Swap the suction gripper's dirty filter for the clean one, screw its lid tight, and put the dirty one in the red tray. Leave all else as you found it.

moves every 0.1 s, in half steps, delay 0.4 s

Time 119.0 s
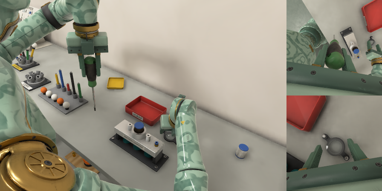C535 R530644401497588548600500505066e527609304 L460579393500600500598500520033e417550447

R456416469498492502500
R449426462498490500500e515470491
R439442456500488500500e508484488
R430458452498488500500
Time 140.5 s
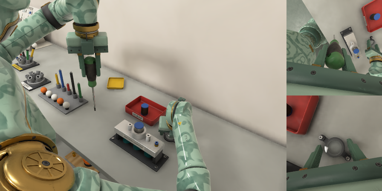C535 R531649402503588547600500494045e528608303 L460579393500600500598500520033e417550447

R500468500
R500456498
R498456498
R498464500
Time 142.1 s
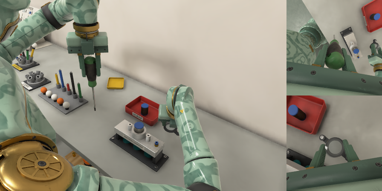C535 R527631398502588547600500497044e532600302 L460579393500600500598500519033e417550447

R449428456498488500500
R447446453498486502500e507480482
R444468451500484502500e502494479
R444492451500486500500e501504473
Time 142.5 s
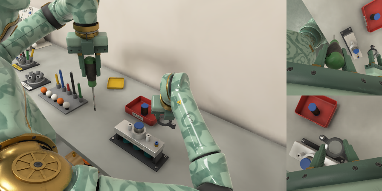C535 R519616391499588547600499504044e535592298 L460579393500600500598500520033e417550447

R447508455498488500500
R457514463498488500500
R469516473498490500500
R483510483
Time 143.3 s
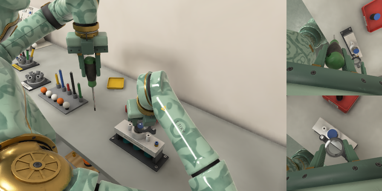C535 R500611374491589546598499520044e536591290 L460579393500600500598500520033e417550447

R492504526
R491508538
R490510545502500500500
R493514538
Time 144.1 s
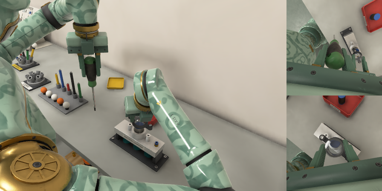C535 R498614384491588546598499521044e535592299 L460579394500600500598500520033e417550447

R500524498
R500520498
R500516498
R500512500
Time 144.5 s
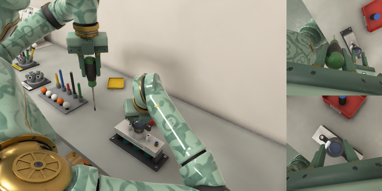C535 R498620386491588546598499521044e534596299 L460579393500600500598500519033e417550447

R500508500
hold
hold
R498500500500502500522
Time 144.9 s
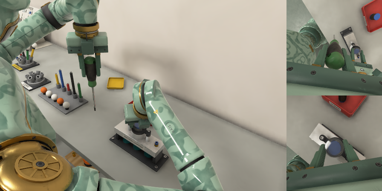C535 R498624385491588546598499521045e533598298 L460579393500600500598500519033e417550447

hold
hold
hold
R500498500
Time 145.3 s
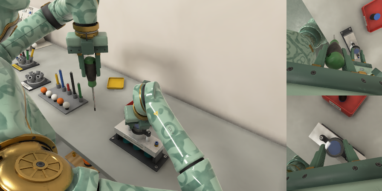C535 R498624386491588546598500520067e533598298 L460579393500600500598500520033e417550447

R500490498
R500480498
R502466498
R504456499504498499509 L500498500
R509454503508496501500 L511500504499504496500
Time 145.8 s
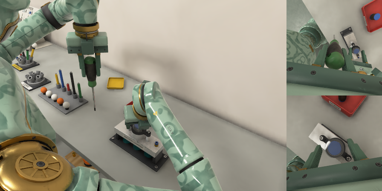C535 R498624386491588546598500520066e533598298 L460579393500600500598500520033e417550447

R515452505514496499500 L524502510497510492500
R524454510520494500500e500506478 L538502518496516489500
R531458515526492499500 L549504522493518485500
R533462516533490500500 L557504524493522481500
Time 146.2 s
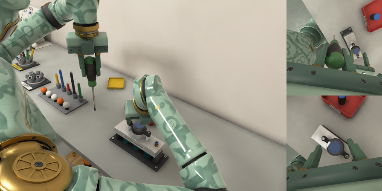C535 R499617386491587548598499521076e535594298 L460579394500600500598500519033e417550447

R538462518535490500500 L564502529492526479500
R538462520536490500500 L566502529492526479500
R538464520536490500500 L568502528492526477500
R538464520536490500500 L568502528492526477500
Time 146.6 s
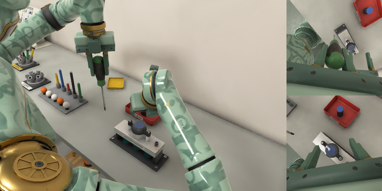C535 R504607388488578561597495525075e534596292 L469580398509599495599491507033e416553448

R538464520536490500500 L568502528492526477500
R538462520536490500500 L570502528492526477500
R538462518535490500500 L570502528492528477500
R535462514535490500500 L570502528492528477500
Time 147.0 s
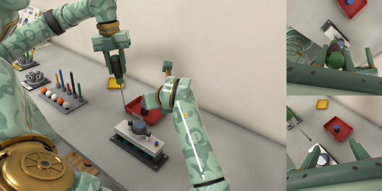C535 R513599392482560578594488531075e532601286 L484581404522596485596476489033e416558449

R533462512535490500500 L568502526492526477500
R529466513530492499500 L563500525492526477500
R521472515524494500500 L560498526492526477500
R511482516518496501500 L553496525492522479500
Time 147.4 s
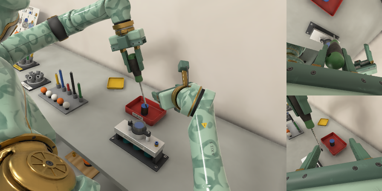C535 R521591396476538589592479534075e529607284 L499582410533591473587460472033e419563448

R505490515512496500500 L546498520493520481500
L535498514495516485500
R498496502 L524496510496512491500
L513496504497506494500
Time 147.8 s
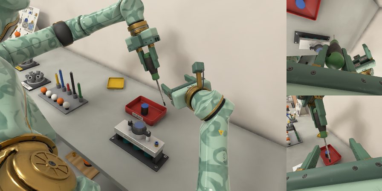C535 R527584400470518594590472534075e527611288 L514582417541582459571444458033e425566445

hold
hold
hold
hold
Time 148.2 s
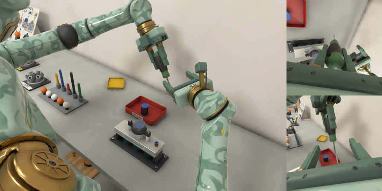C535 R527584401469516594589471534075e527611289 L520582419542577453563437454033e429567442

R496502509500502500475
R489506520
R486510533498500500500
R485512541498502500500
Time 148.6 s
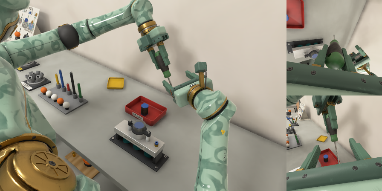C535 R527584402470516594590471534075e527611289 L520582419543577452562437454033e429567442

R482512548498502500500
R480512548
R483508544
R488508537
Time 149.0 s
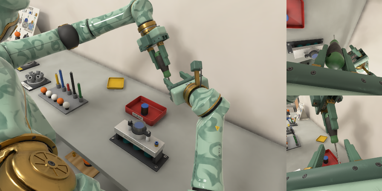C535 R525586408470517594590471533050e526612295 L520582419543577452562437454033e429567442

R490504526
R493502516
R497500507
hold
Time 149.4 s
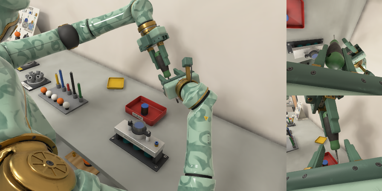C535 R521588418471517594590472533050e525612303 L520582419543577452562437454033e429567442

hold
R500498498500500498460
R500498498500500498460
R498498500500500500460
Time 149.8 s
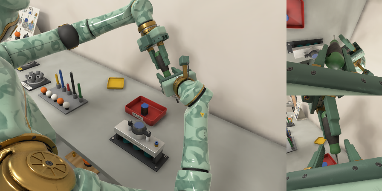C535 R521589420471517594590472533050e525612305 L520582419543577452562437454033e429567442

R498500500500500500474
hold
hold
R498498498 L500496498500500500517
hold
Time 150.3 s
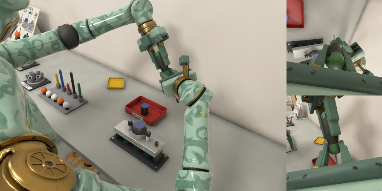C535 R521589420471517594590471533026e525612305 L520582419543577452563437454033e428567442

R498498498500500500500 L498498500
L498500500
L498498500494486509500
R500498500 L498496500478460524500
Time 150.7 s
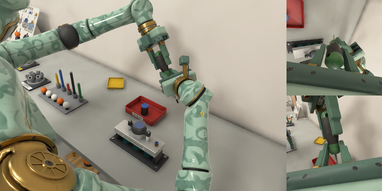C535 R521589420471518594590471533026e525612305 L520582419543577452562437454050e429567442

L498496500468442534500
L498496500464436539500
L496496501464436539500e504510497
L496496501464436539500
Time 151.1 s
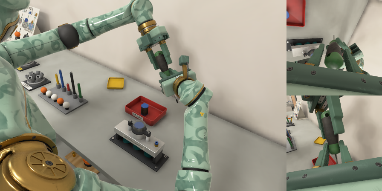C535 R521589420471518594590471533026e525612305 L520582420543577452577441474050e429567442

L498498498473450529500
L500498498486474515500
hold
L498498500
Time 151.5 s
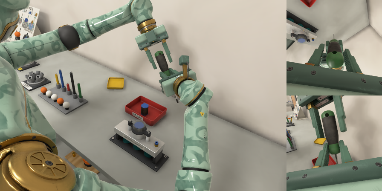C535 R521589420471518594590471533026e525612305 L519581420543577452590463522050e429568442

hold
hold
L500500500500506500500
L498500502500510500500
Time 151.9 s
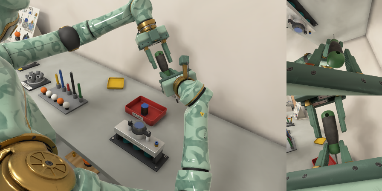C535 R521589420471518594590471533026e525612305 L519581420543577453589471534050e429569442

L498500502
hold
hold
L500498500500500500460
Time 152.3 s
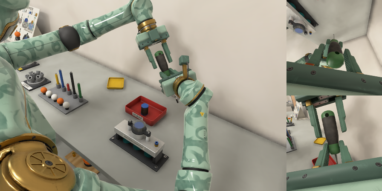C535 R521589420471518594590471533026e525612305 L519581420541577451591471530050e430568441

L500498500500500500460
L498498498500500500460
L498498498500500498490
L498498498500500498490
L500498498500500500490
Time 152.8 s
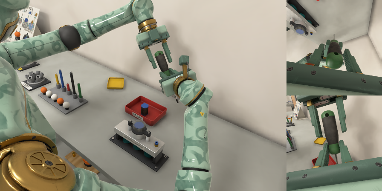C535 R521589420471518594590471533026e525612305 L520581421541577451591471530032e430567441

hold
hold
hold
hold
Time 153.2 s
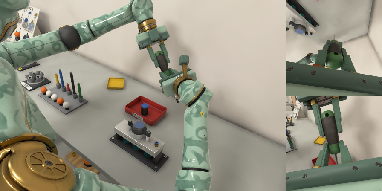C535 R521589420471518594590471533026e525612305 L519581421541577451591471530031e430568441

hold
R498500498500500500534
hold
R500498500
R500498500
hold
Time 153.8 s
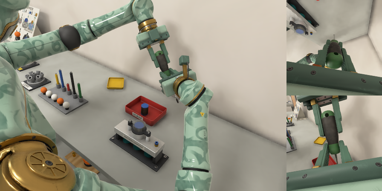C535 R521589420471517594590471533043e525612305 L519581420541577451591471530031e430568441

hold
R501498492 L498498500
R504494477e501504486
R509492458498500500500e505502469 L495496495502500502500
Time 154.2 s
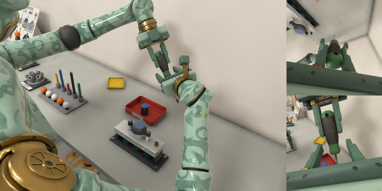C535 R521589420471517594590471533060e525612305 L519581420541577451591471530031e430568441

R512492441494500501500e512494453 L487494484507500505500
R513492425488500502540e517484438 L477488472512500510500
R512496410482500501540e517476426 L469482461517502515500
R511498401476500502533 L461476454521502517500
R510500395472502503500 L454472447524500520500
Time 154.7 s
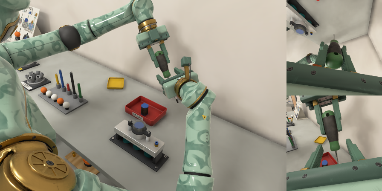C535 R523587412471519594590472533060e526612298 L518581419540578452591472529031e430567441

R507502391470502503500 L449472444524500522500
R505502391468500504500 L449478444527500524500
R507500391468500504500 L449490444527500524500
R507500391470500503500 L449500444527500524500
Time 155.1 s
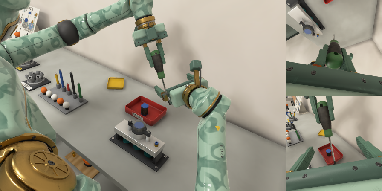C535 R525587394472531591591479536110e530605280 L512577411531588463594477526031e429559441

R506500395470500503500 L452510448524502522500
R503500406472500503500 L457516453522502518500
R504500422476500504500 L465518462517500515500
R504500440482500503500 L472514470513500514500
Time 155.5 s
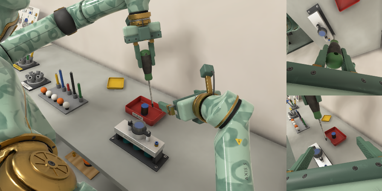C535 R528588368472552581592490538110e529594261 L500574398513598485597490523031e431548436

R501500461488500500500 L483508483508500509500
R499500482 L490502492
R499498496498500500500
L498498502500500500500
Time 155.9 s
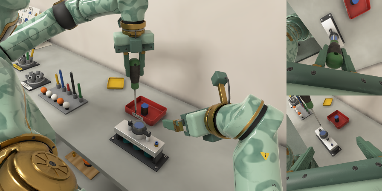C535 R529588352471563572592498538110e526584249 L492578390503600497598498522031e434544431

L500498500
L500502500500492500500
L500510500500476500500
L500514502500464500500
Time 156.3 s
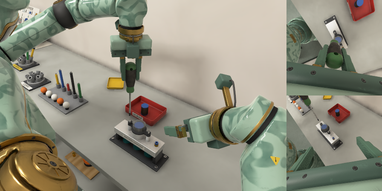C535 R529588349471566569592500538110e525582248 L491578389500600500598500521031e434543431

L501516504500462500500
L498510502500450500500
L498504500500426500500e507524503
L498500498500412500500
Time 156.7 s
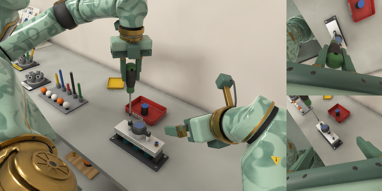C535 R529588349471566569592500538110e525582248 L491580389500600500593500537031e435545431

L500502498500406500500
L500500500502406500500
L498500500500406500500
L498500498500426500500
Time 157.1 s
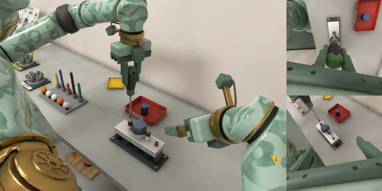C535 R529588349471566569592500538110e525582248 L491582389500600499563501578031e436550432

L498500498500466500500
L500498498500492500500
hold
hold
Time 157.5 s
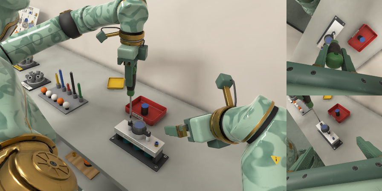C535 R529588349471566569592500538110e525582248 L491582389500600500508501600031e437553432

L498502498500498500500
L497508496500496500500
L497514496500496498500
L498516498
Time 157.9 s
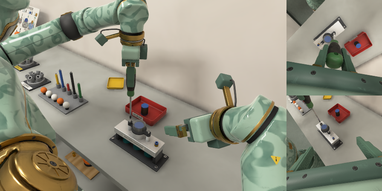C535 R529588349471566569592500538110e525582248 L491582389500600500499500600031e438553431

L498510500500500500500
hold
hold
L498506498500546502500
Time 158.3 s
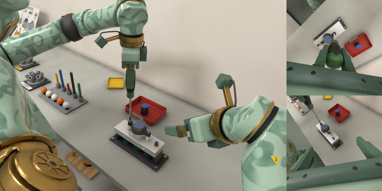C535 R529588349471566569592500538110e525582248 L491585389500600500497500600032e438556432

L498506498500594502500
L498506498500610502500e492486503
L498506498500612502500
L498506500500614502500
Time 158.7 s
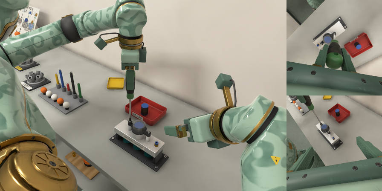C535 R529588349471566569592500538110e525582248 L491585389501600500501500600031e437555432

L498506500500614502500
L498506500500614502500
L498506500500612502500
L498506500500612502500
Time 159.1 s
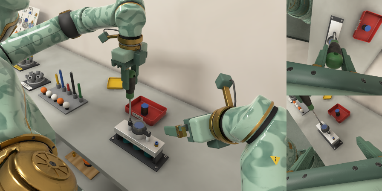C535 R529588349471566569592500538110e525582248 L491585388501600500573500568032e436550433

L498506500502612502500e494486499
L498506500502612502500
L498506502500614502500
L498506502500614502500
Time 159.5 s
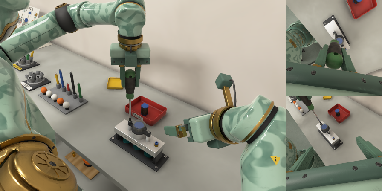C535 R529588349471566569592500538110e525582248 L491585388500600499598499480032e434546432

L498506502500614500500
L498506500500614500500
L500506500500612502500e498494498
L500506500500612502500
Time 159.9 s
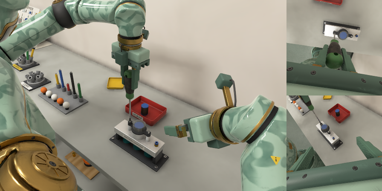C535 R529588349471566569592500538110e525582248 L490585389500600500560500420031e433542432

R500500500 L500506500498614500500
L500506500498612500500
L500506500498614500500
L500506500498614502500
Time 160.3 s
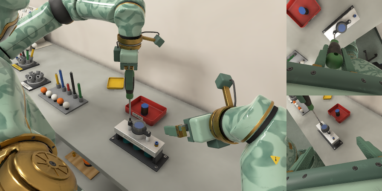C535 R529588349471566569592500538110e525582248 L490585389500600501481501402031e432539431

L500506498500612502500
L500506498498614502500
L498506498498612502500
L498506498498612502500
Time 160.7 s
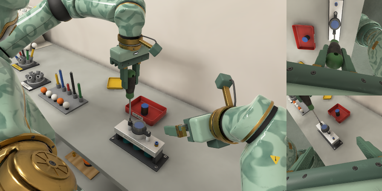C535 R529588349471566569592500538110e525582248 L491585389501600500414501449031e431536430

L498506498498606502500
L498502498498572502500
L498498498498530502500
L498492498498500502500
